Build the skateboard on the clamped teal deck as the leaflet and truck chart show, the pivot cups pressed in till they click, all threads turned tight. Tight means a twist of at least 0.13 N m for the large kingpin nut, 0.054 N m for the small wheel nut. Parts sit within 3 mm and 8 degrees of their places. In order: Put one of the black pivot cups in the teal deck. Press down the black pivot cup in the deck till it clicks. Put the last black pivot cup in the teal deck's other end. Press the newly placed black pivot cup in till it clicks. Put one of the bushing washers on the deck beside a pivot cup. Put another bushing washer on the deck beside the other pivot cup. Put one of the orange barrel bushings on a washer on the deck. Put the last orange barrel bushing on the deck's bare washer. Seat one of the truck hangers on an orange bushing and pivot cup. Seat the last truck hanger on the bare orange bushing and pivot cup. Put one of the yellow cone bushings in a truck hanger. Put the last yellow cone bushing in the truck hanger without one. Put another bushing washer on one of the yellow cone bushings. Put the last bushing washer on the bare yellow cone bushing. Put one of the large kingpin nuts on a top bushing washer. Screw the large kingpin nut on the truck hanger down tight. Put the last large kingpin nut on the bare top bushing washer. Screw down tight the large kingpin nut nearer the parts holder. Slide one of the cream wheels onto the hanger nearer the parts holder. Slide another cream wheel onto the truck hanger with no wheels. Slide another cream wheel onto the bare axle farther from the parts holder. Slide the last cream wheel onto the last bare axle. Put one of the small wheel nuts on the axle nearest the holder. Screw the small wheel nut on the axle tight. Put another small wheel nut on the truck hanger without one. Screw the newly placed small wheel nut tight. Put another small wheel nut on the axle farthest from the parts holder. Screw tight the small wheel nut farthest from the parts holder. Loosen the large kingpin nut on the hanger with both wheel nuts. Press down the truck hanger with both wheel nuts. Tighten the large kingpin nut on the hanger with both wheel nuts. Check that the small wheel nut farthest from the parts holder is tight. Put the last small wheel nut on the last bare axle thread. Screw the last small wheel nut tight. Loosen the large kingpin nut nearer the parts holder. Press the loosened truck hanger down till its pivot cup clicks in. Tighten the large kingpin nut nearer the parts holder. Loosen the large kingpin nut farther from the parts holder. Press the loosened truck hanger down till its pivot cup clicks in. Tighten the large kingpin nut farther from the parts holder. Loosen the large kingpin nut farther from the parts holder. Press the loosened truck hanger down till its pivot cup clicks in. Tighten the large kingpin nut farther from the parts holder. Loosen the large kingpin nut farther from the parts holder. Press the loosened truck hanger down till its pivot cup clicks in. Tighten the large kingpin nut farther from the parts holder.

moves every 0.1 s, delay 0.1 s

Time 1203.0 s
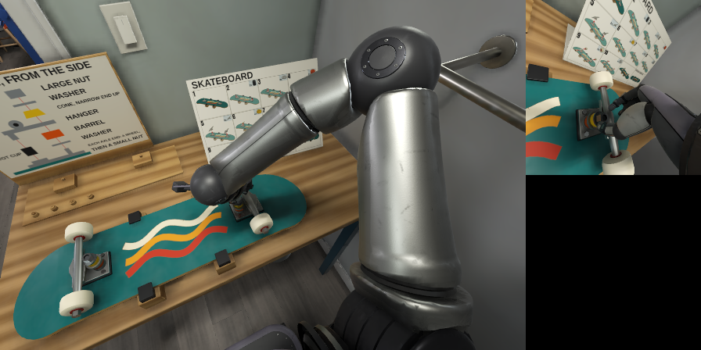C551 R485625334499600500545500589016t513519605i513559605m506536562r492534555e535532312 E475552

R499500498500565500500
R499500498500566500500
R499499498500565500500
R499499498500565500500
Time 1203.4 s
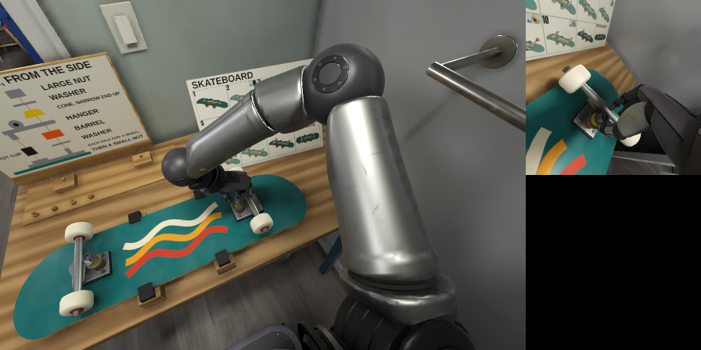C551 R485625333499600500594500533016t513519605i513559605m506536562r492534555e524537314 E475552

R499499498499565500500
R499500499499565500500
R500500499499562500500
R500503499500544499500
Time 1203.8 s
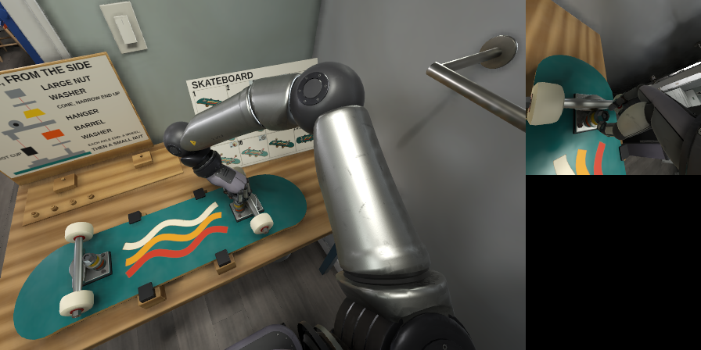C551 R485625333499600500592501460016t513519605i513559605m506536562r492534555e521544316 E475552

R500505499500524499500
R499505499
hold
hold
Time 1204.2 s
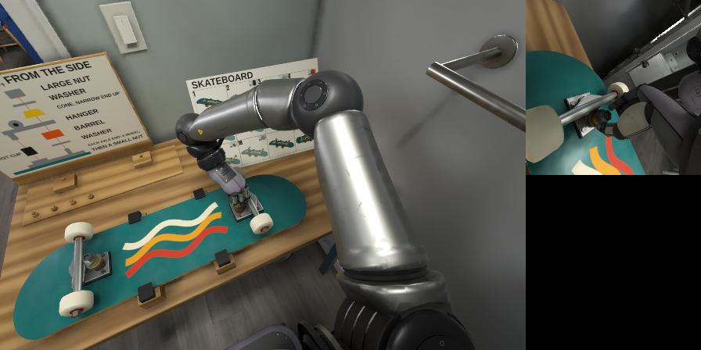C551 R485626333500600500576500435016t513519605i513559605m506536562r492534555e522547318 E475552

hold
hold
hold
R500499498
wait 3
Rt500504500i500496500
R500500498500499500500t500505500i500495500
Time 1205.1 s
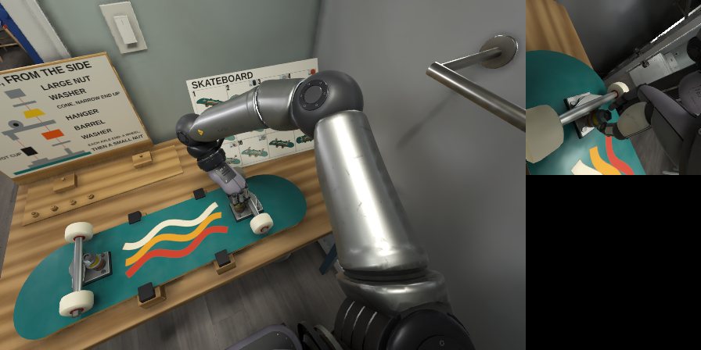C551 R485626333500600500576500435016t513520605i513559605m506536562r492534555e522547318 E475552

R500501498500498500500t500505500i500495500
Rt500505500i500495500
R500500498500498500500t500504500i500495500
R500499498500495500500t500504500i501495500
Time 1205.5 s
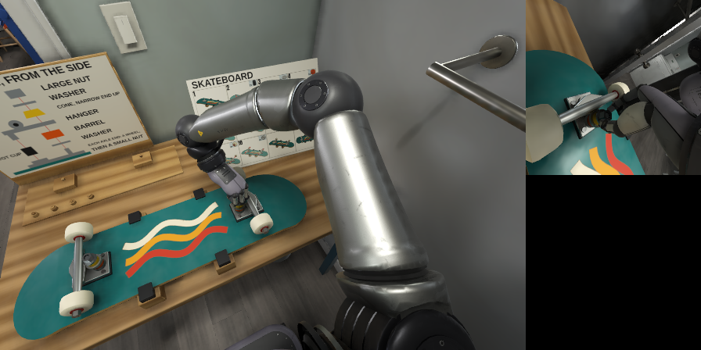C551 R485627333500600500577500436007t513525605i513553606m506536562r492534555e522547318 E475552

R500499499500482500500t500502499i500497499
R500499499500467500500t500509497i501491497m500500499r500500499
R500499499500454500500t501516494i502486494m500500497r500500497
R500499499500447500500t501518494i503484494
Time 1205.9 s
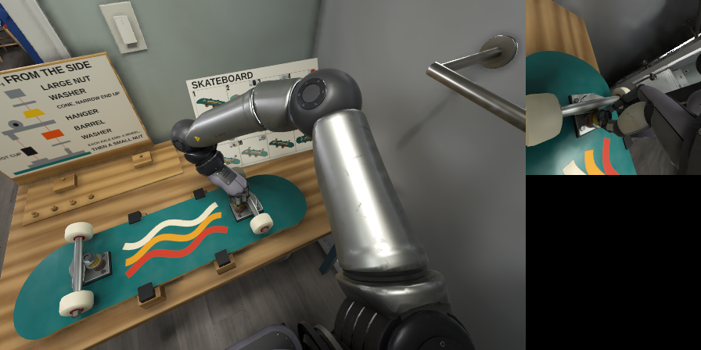C551 R485627333500600500589500455006t513526604i513551605m506536562r492534555e521546318 E475552

R500499499500444500500i503484494m500500497
R500499499501443500500m500500497r500500498
R500499499501443500500r500500498
R500499499500443500500m500500497r500500498
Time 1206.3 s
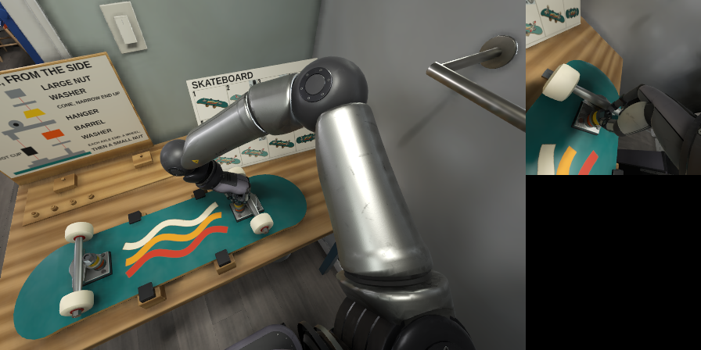C551 R485627333500600500598500518005t513527604i514551605m506537558r492534552e521542316 E475552

R500499499500443500500
R500499499500443500500m500500497r500500498
R500499499500443500500
R499499499500443500500
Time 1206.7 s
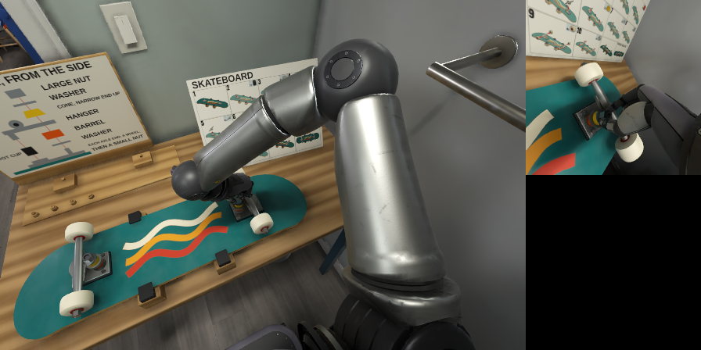C551 R485627333500600500567500575005t513527604i514551605m506537555r492534550e527536314 E475552

R499499499500443500500m500501499r500501498
R499499499500443500500
R499499499500443500500
R499499499500443500500
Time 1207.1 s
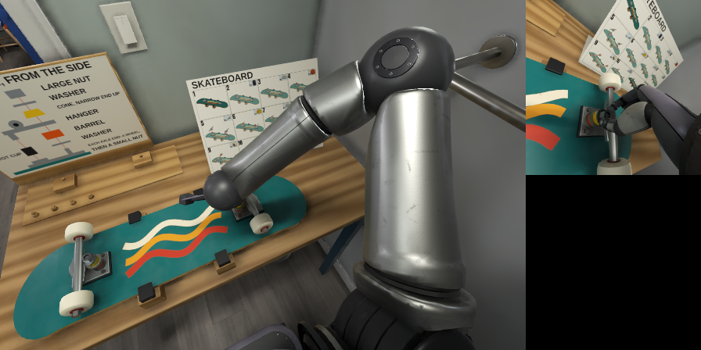C551 R485627333500600500507500600005t513527604i514551605m506537553r492535548e538533312 E475552

R499499499500443500500t502517494m500500499r500501499
R499499498501446500500
R499499498501461500500
hold
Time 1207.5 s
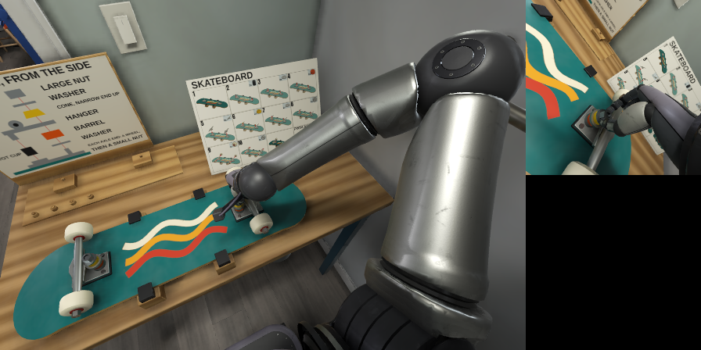C551 R485627333500600500446500584005t513527604i514551605m506537553r492536547e552532309 E475552

hold
hold
hold
Rt502512496i502487495
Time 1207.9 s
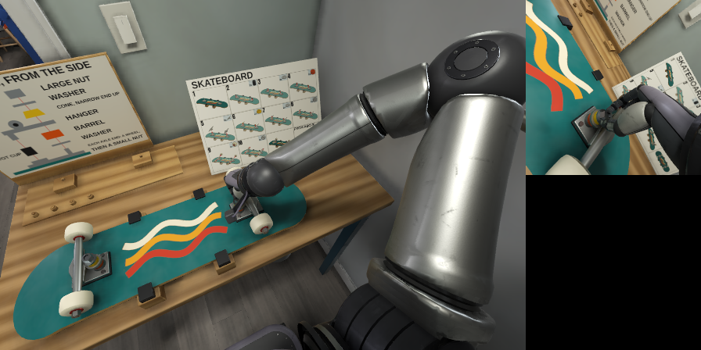C551 R485627333500600500437500577005t513527604i514551605m506537552r492536547e555532308 E475552

Rt500504499i500496499
Rt500499500i500501500
Rt500498500i500502500
Rt500497500i500503500
Rt500496500i500504500
Rt500493500i500507500m500499504r500499504
R500499500m500498506
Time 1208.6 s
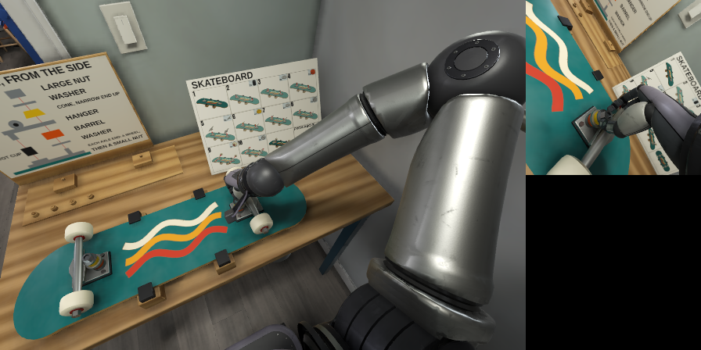C551 R485627333500600500437500578010t513524604i513555606m506537552r492536547e555532308 E475552

Ri499503500m500498506r500499504
Rm499500505r500499505
R499497499m499501504
R499485499r500499504e503490491
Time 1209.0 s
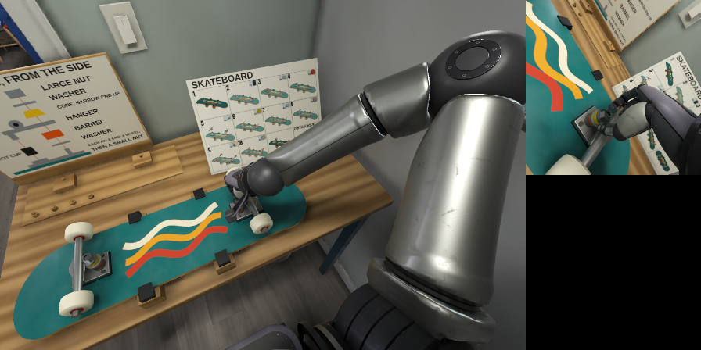C551 R485627333500600500437500578017t512518604i513561606m506535559r492534551e555532308 E475552

R499473499
R501471500500502500500m500500501
R503477502500506500500m500500501
R507488508500515500500
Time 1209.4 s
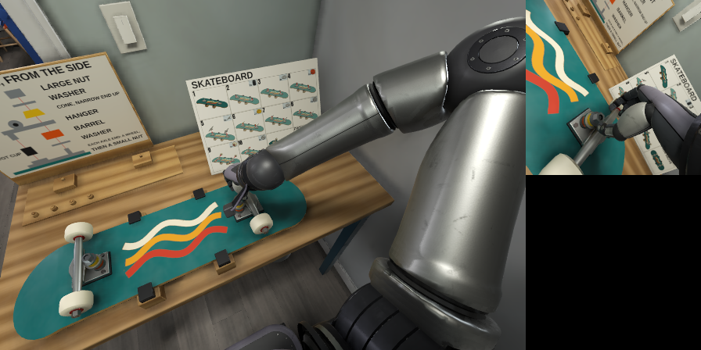C551 R485620333500600500437500578018t512518604i512561606m505536561r492533555e556527304 E475552

R512497514500524500500
R515502519500530500500
R516505520500533500500
R515507518500531500500
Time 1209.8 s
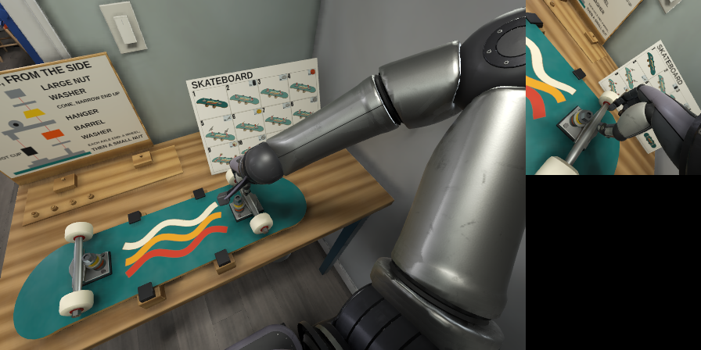C551 R489618337500600500456500590018t512518604i512561606m505536562r492533555e555525302 E475552

R513510515500527499500
R509518510500518499500
R505525505500510499500
R501521501
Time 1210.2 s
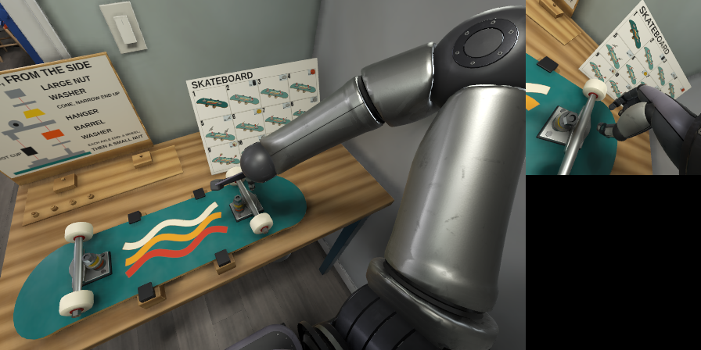C551 R493621343500600500487500599018t512518604i512561606m505536562r492533555e551526305 E475552

R500512500
R499504499
hold
hold
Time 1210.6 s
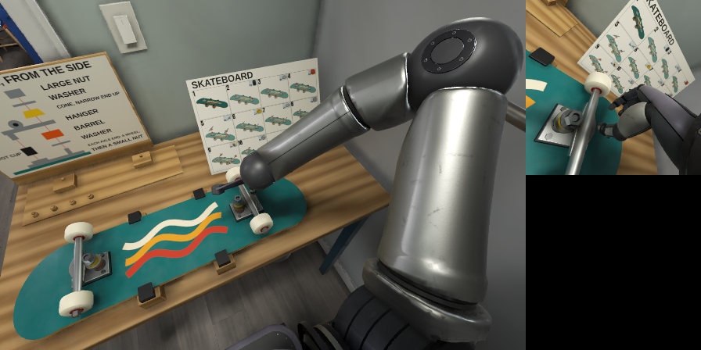C551 R494627343500600500490500600018t512518604i512561606m505536562r492533555e549529308 E475552

hold
R499505499
R500510499
R500512499
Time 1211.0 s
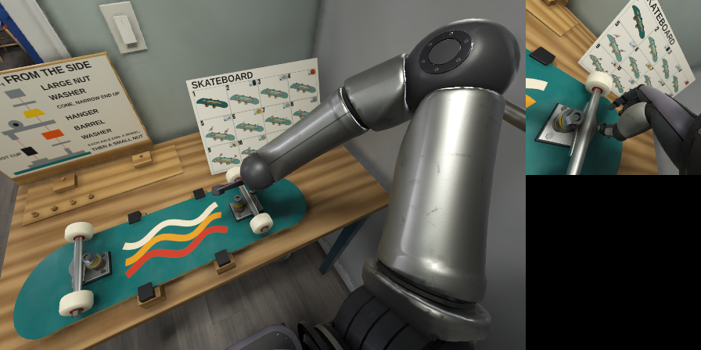C551 R494628343500600500490500600018t512518604i512561606m505536562r492533555e548530308 E475552

R500510499
R499507499
R499506499e501507505
R499508499
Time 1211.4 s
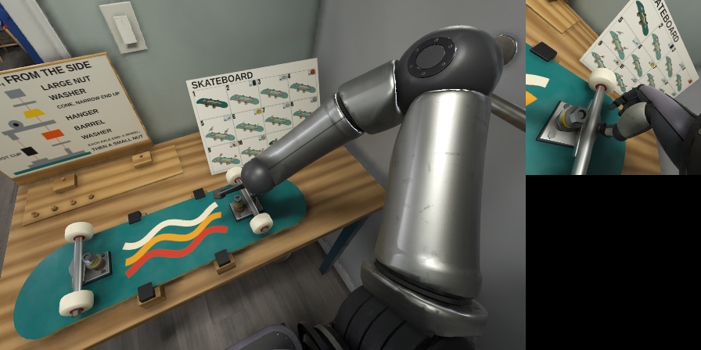C551 R494630343500600500490500599018t512518604i512561606m505536562r492533555e547532310 E475552

R499510500t501499501
R500513500
R500515500t502499501
hold
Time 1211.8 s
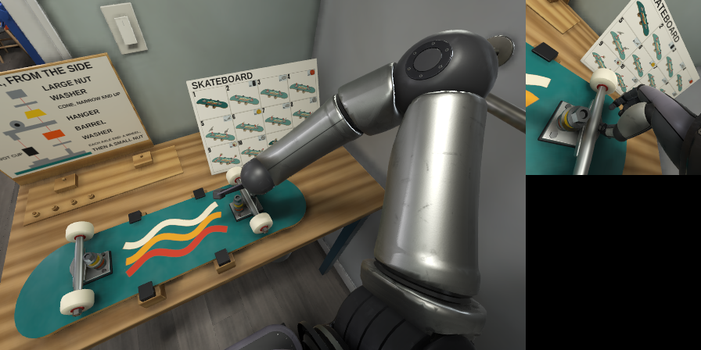C551 R493631344500600500490500599017t511519604i512561606m505536562r492533555e547533312 E475552

R501516501t504497502
hold
Rt505496502
hold
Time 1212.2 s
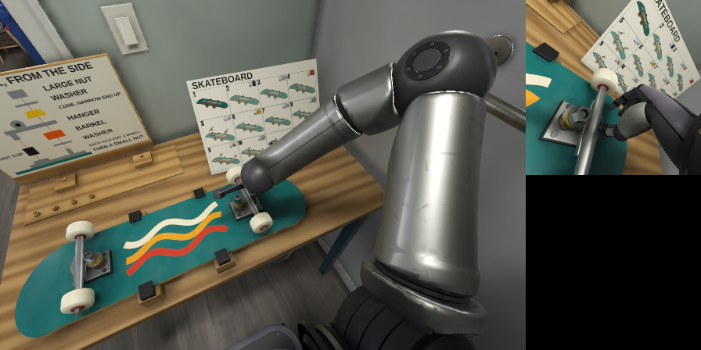C551 R493631344499600499490501599016t510520604i512561606m505536562r492533555e547533313 E475552

Rt506496502
Rt506496502
hold
R500515501t507495503
R500508500
R500499500t507495502
